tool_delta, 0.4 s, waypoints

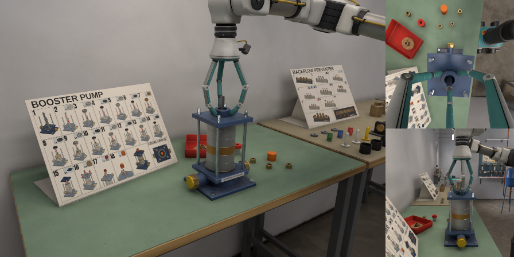R 87 228 872, 0 100 0, 10 0 -99, 41, tips 0 -27 198, 23 13 199, -23 14 199. Camera 458, 0 31 95, 100 -1 0

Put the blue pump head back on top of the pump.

R500499500500500500512t500495500i506503501m495503500
